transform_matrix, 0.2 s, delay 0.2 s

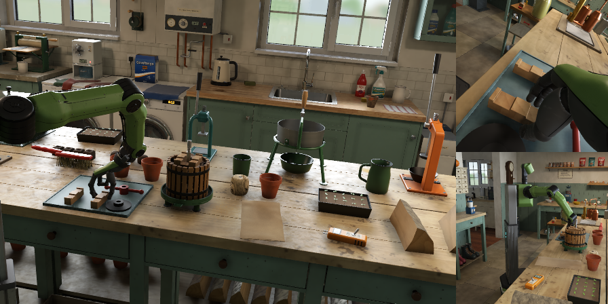R 360 -454 32, -14 11 -98, 60 80 1, 40, tips 15 19 125, 24 75 126, 6 74 126, -10 40 66. Base. Camera -1205 -116 766, 83 -45 -33, -46 -89 7
matrix: -0.789 0.598 -0.143 0.360 0.587 0.801 0.114 -0.454 0.182 0.006 -0.983 0.032; gripper: 0.040; thumb: 0.015 0.019 0.125; index: 0.024 0.075 0.126; middle: 0.006 0.074 0.126; ring: -0.010 0.040 0.066
base: 0.000 0.000 0.000

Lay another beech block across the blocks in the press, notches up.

matrix: -0.788 0.599 -0.142 0.360 0.588 0.801 0.112 -0.454 0.181 0.005 -0.984 0.032; gripper: 0.022; thumb: 0.015 0.027 0.125; index: 0.024 0.067 0.126; middle: 0.006 0.066 0.126
